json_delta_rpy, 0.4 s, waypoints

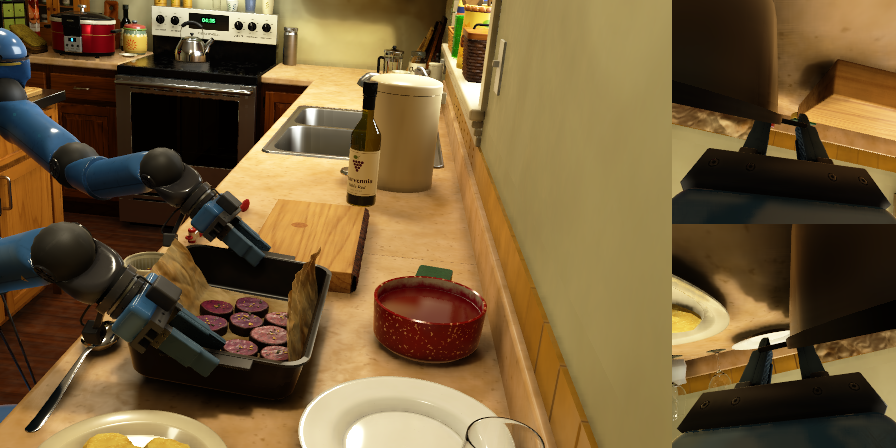R 792 -582 994, 81 9 -58, -6 100 7, 35. L 784 -219 994, 80 -8 -59, 5 100 -7, 35. Camera 1006 -1408 1478, -7 94 -33, 99 10 7

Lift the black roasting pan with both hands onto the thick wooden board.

{"right": {"position": {"x": -7.7, "y": -0.4, "z": -10.9}, "rotation": {"roll": -0.1, "pitch": -0.1, "yaw": -0.1}, "grip": 0.13}, "left": {"position": {"x": -6.7, "y": 2.6, "z": -11.3}, "rotation": {"roll": 0.0, "pitch": -0.1, "yaw": 0.0}, "grip": 0.13}}
